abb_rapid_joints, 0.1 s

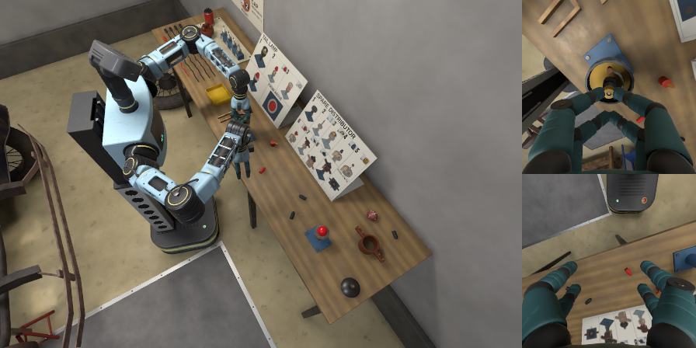R joints 125 53 -114 114 110 -86 -34, 423 -201 221, 0 0 -100, 0 100 0, 84, tips 19 -50 131, 19 50 131, -19 50 131, -19 -50 131. L joints 102 36 -102 99 104 -79 -137, 466 95 153, -5 -12 -99, 95 -31 -1, 8, tips 19 12 129, 19 -12 130, -19 -4 128, -19 6 128. Torso joints 727. Base. Camera 382 -799 1219, 10 48 -87, 98 -19 0
T_ROB_R: MoveAbsJ [125.0,52.8,-114.1,114.3,110.5,-86.1,-33.6], vmax, fine, tool0;
T_ROB_R: g_MoveTo 84.2;
T_ROB_R: Set_thumb [18.6,-50.2,131.0];
T_ROB_R: Set_index [18.6,50.2,131.2];
T_ROB_R: Set_middle [-18.6,50.2,131.2];
T_ROB_R: Set_ring [-18.6,-50.2,131.2];
T_ROB_L: MoveAbsJ [102.1,35.7,-101.7,98.8,104.4,-79.4,-136.9], vmax, fine, tool0;
T_ROB_L: g_MoveTo 7.5;
T_ROB_L: Set_thumb [18.8,11.8,129.5];
T_ROB_L: Set_index [18.6,-12.0,130.4];
T_ROB_L: Set_middle [-18.6,-4.5,127.7];
T_ROB_L: Set_ring [-18.6,5.7,127.8];
Set_torso [727.3];
Set_base [0.0,0.0,0.0];

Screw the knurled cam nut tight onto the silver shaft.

T_ROB_R: g_MoveTo 84.4;
T_ROB_R: Set_thumb [18.6,-50.3,130.6];
T_ROB_R: Set_index [18.6,50.5,131.0];
T_ROB_R: Set_middle [-18.6,50.5,131.0];
T_ROB_R: Set_ring [-18.6,-50.5,131.0];
T_ROB_L: MoveAbsJ [102.1,35.7,-101.7,98.8,104.4,-79.3,-136.7], vmax, fine, tool0;
T_ROB_L: g_MoveTo 0.0;
T_ROB_L: Set_thumb [18.7,2.8,125.5];
T_ROB_L: Set_index [18.6,5.0,122.4];
T_ROB_L: Set_middle [-18.6,6.5,121.7];
T_ROB_L: Set_ring [-18.6,-5.3,121.8];
